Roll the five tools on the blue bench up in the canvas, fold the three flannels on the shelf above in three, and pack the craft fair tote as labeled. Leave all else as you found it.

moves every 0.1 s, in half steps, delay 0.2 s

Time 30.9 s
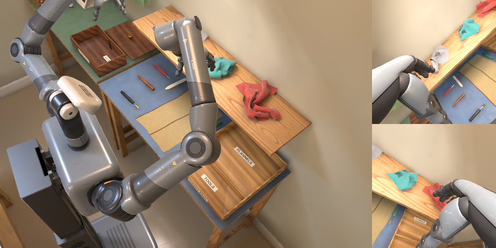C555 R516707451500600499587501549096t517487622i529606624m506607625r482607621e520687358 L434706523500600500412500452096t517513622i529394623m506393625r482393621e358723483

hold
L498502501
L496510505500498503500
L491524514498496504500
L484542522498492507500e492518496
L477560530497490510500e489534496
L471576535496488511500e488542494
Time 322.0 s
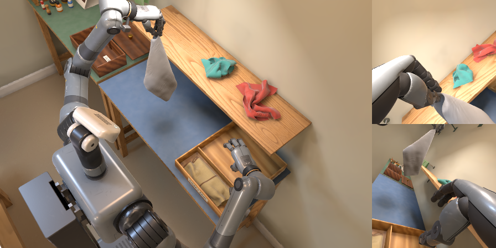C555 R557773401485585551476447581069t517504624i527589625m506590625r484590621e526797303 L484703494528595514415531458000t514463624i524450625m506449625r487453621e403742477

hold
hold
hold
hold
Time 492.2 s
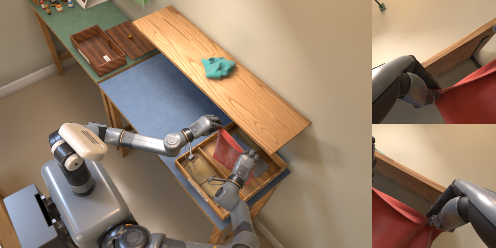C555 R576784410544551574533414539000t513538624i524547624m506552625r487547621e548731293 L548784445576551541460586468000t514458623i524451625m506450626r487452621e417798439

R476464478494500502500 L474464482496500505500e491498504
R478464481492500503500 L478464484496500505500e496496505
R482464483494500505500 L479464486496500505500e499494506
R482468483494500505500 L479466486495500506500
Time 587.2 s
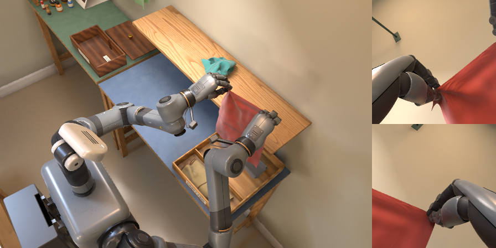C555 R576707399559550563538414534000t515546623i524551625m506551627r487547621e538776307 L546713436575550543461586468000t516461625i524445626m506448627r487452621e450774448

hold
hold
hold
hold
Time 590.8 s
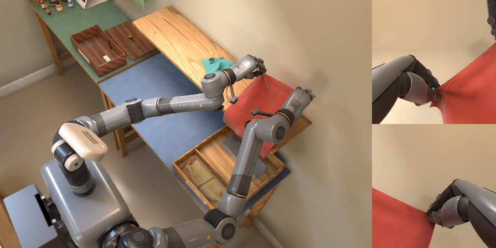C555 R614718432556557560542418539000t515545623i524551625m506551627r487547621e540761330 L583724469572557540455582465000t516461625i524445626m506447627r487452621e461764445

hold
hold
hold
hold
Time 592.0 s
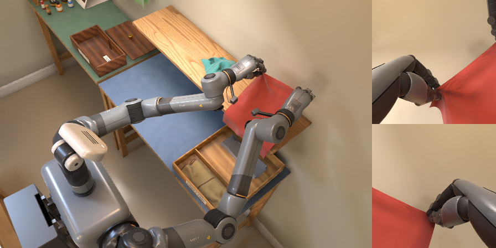C555 R614718432556557560542418539000t515545623i524551625m506551627r487547621e540761330 L583724469572557540455582465000t516461625i524445626m506447627r487452621e461764445

R512500509 L514494512e508480501
R513500510 L515492514
R513500510 L516492515
R513502510498500501500 L517492512
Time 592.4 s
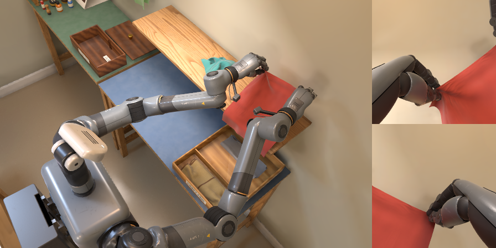C555 R616718434555558560543419540000t515546623i524551625m506551627r487547621e540759331 L586723472571558540454581464000t516461625i524445626m506447627r487452621e462761445

R512502509 L514492512500500503500
R510500507 L513492510
R508502507 L510494510
R505500504 L508496507
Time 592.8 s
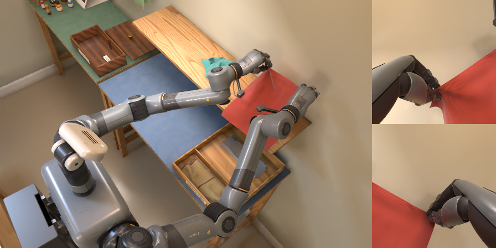C555 R619719436555559559543419540000t515546623i524551625m506551627r487547621e540757333 L589721474571559539453581464000t516461625i524445626m506447627r487452621e465757444

R502498503
hold
hold
hold
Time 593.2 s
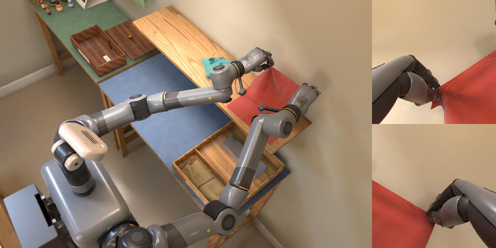C555 R620718437555559559543419540000t515546623i524551625m506551627r487547621e540755335 L591720475571559539453581464000t516461625i524445626m506447627r487452621e466755443

hold
hold
hold
hold
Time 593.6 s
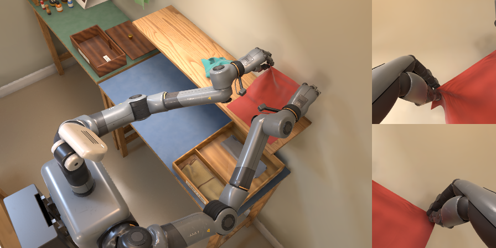C555 R620718437555559559543419540000t515546623i524551625m506551627r487547621e540755335 L590720475571559539453581464000t516461625i524445626m506447627r487452621e466755443

R502512499498500501500 L501510502498500501500
R504524502497500502500 L501522502498500504500
R506540505495500504500 L504536502496500505500
R506548505494500505500 L505544504496500505500
R506552505493498508500 L505550504495500506500
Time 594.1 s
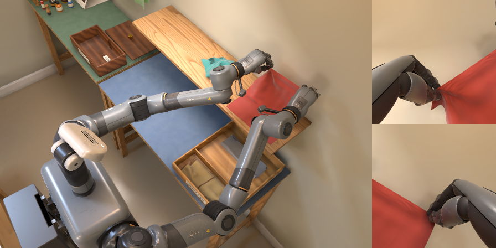C555 R620722437554560559544420541000t515546623i524551625m506551627r487547621e540756335 L591724476570560539452579463000t516461625i524445626m506447627r487452621e466756443

R506552505493498508500 L502548503496502508500
R504554505492500506500 L501550502494502509500
R498556501492500506500 L499552498494500509500
R495554496492500509500 L494552495494500509500
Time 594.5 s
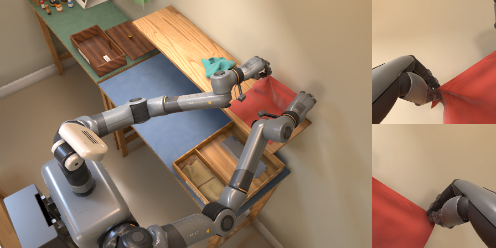C555 R622735438550567555548426546000t515546623i524551625m506551627r487547621e539759335 L592736476566566536447575461000t516461625i524445626m506447627r487452621e465760442

R491554492492500509500 L490552493493500510500e486514508
R486548488492500509500 L486546488492500513500e483514508
R481542485492500509500 L481538485494502512500e485516506
R473530481492498509500 L475530481494502509500e480520507
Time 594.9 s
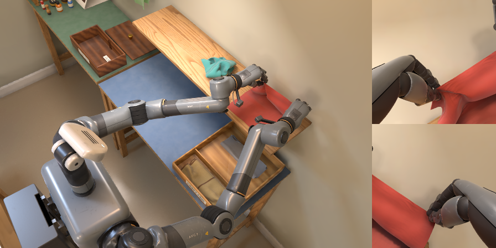C555 R620747437546573551553432550000t515546623i524551625m506551627r487547621e538764332 L590747475561573532441568457000t516461625i524445626m506447627r487452621e463764443

R469522476490498507500e505518466 L471522479494500509500
R468516474492500506500e505516466 L470516477494500509500
R469512476495500506500 L470512477495500506500
R473512478495500506500 L473510481495500506500
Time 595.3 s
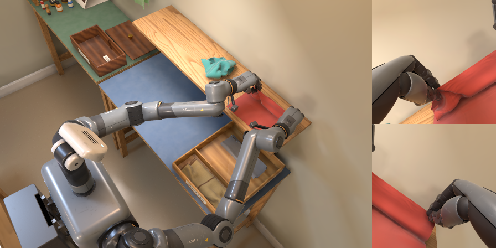C555 R613753432542578547556438555000t515546623i524551625m506551627r487547621e539768326 L584753470556578529436563455000t516461625i524445626m506447627r487452621e459768444

R477510483496500505500 L477510483
R484506489497500502500 L486504488498500504500
R492504493 L494504495
R499500498498500501500
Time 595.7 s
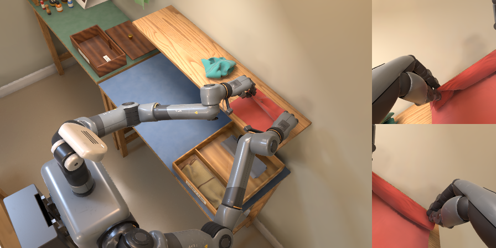C555 R609755428539581545558441556000t515546623i524551625m506551627r487547621e539771322 L579755466554580527434560454000t516461625i524445626m506447627r487452621e457770445

R500500500
hold
hold
hold
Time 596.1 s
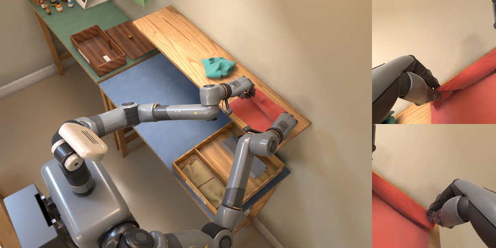C555 R608755428539581544558442557000t515546623i524551625m506551627r487547621e539771322 L579755466553581527434559453000t516461625i524445626m506447627r487452621e456770445

hold
R499500498t505526487i499485493m500489493r500503500 L499500498t504468485i499518492m500511493r500498500
Rt503506496i500500498m500503497r499511501 Lt502488494i500503497m500497498r499492500
R498500497t502483501i501515501m500516499r498522501 L496498498t501512499i501486500m500487499r498474502
R495498496t501472501i502519500m500520498r498522500 L493498498t500521499i502481499m500483499r498472502
R495498496t501471501i501516500m500517498 L493498498t500525500i502480500m500486498r498482499
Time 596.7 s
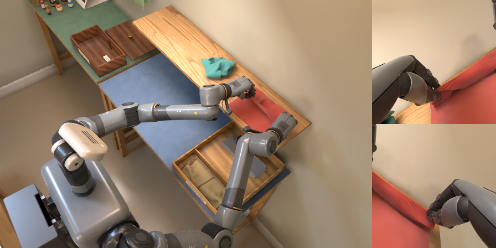C555 R608755428539581544558442557000t516546623i524553625m506553627r487551621e538771322 L579755466553581527434559453000t517460624i524444625m506446626r487450621e456770445

R495498496t500483500i501512500m500511499r499509499 L495498496t500515500i501490500m500488499
R495500496t500495500 L495498496t500505500
R495498496 L495500496
R491496492502500499500 L490496493t500499500i500501500m500499500
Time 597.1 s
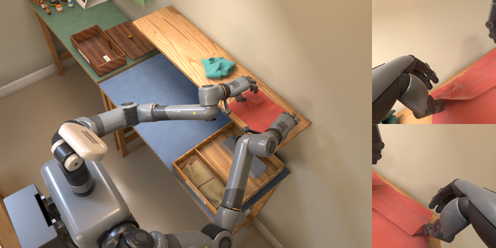C555 R607755427539581544558442557037t517518623i526572625m506573624r485573621e538772321 L578755465553581527434559453038t517482623i526424625m506428624r485425621e455771445

R486492488502502499500 L483492488502500499500
R477486483502504496500 L474486482505498496500
R470478480502504493500 L467480477506496495500
R466480475504506492500 L463478475506496495500
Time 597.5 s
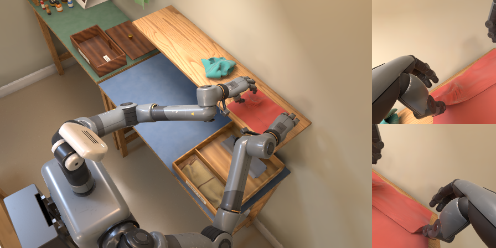C555 R605755425539581544558441556040t517518624i526575625m506575624r485575621e538773319 L575754464553580527434559454040t517482623i526425625m506425625r485425621e454772446

R465480474505506494500 L461482475508496497500e480510507
R462486473507506492500 L459486473508496494500e476514508
R459490473507506490500 L458492471510496493500
R459496473506506488500 L458496471510494490500
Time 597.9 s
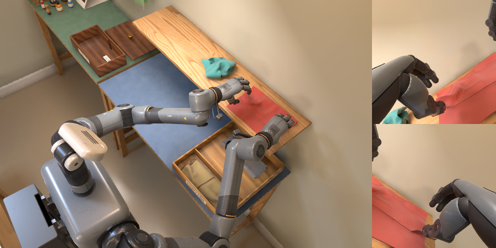C555 R598749420546576545557436551040t517518624i526575625m506575624r485575621e536779314 L567749458555576534438565455040t517482623i526425625m506425625r485425621e449776447

R458498471506506488500 L458498471510494490500
R458502471509506488500 L457500470510496490500
R457502473509506488500e475532474 L459500469510496490500
R461500475507506490500e479526476 L462502473510494490500
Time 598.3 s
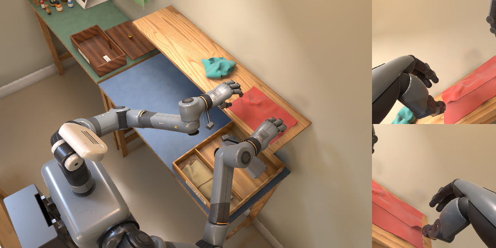C555 R590748414554571546554429546040t517518624i526575625m506575624r485575621e532784310 L559748453559570541444571458040t517482623i526425625m506425625r485425621e444780447

R469500479506504491500 L469502479507496492500
R480502487504502495500 L482500486505498496500
R489500496503502498500 L492500493
L496500498
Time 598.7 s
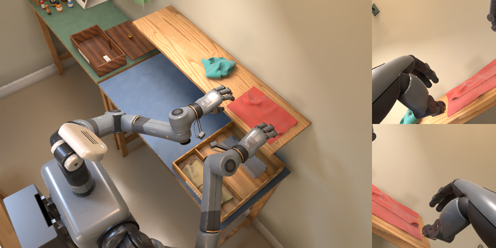C555 R581748409561563548549422539040t517518624i526575625m506575624r485575621e526791305 L550748447562562548451578461040t517482623i526425625m506425625r485425621e438785446

R500500500 L500502500500500500500
L500500500
hold
R500500500
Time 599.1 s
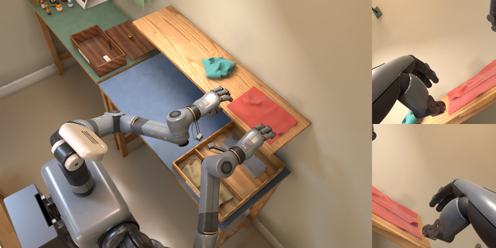C555 R581748408562562548549421538040t517518624i526575625m506575624r485575621e526792305 L550748447562562548451579462040t517482623i526425625m506425625r485425621e438786446

hold
hold
R498500501
R498500501
hold
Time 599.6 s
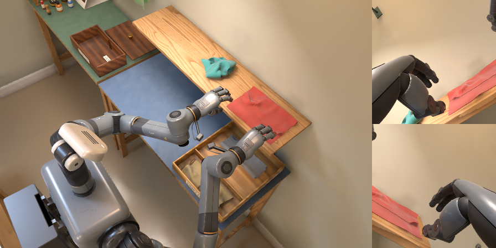C555 R581748408562562548549421538040t517518624i526575625m506575624r485575621e526792305 L550748447562562548451579462040t517482623i526425625m506425625r485425621e438786446

hold
R500506500502500496500 L500506500502500496500e491500504
R499514498504500492500 L497514500507500492500
R498524497509500488500 L496524498509502488500
R498530497512500486500 L496530498511502484500
